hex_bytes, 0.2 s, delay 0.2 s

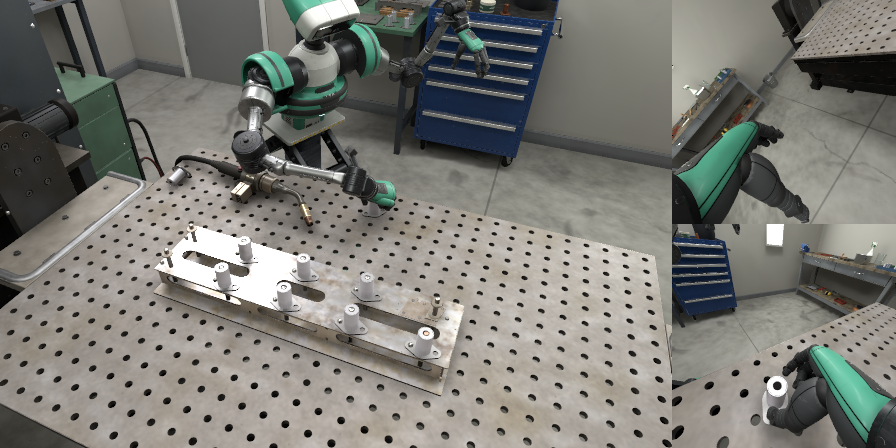R 122 862 1134, -12 87 48, 97 0 25, 33, tips 15 14 124, 15 80 125, 7 44 73, -10 40 65, -22 39 57. L 480 686 1692, 0 100 0, -68 0 73, 96, tips 15 12 123, 21 -106 124, 4 -106 125, -13 -107 122, -28 -104 102. Base. Camera 916, 0 64 77, 100 0 0

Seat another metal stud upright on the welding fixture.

8048057C9804689802A6B8008008008008008008008008008008008007FE7FF80E800800800800800800000800800800800800800800800800800800800800800800800800800
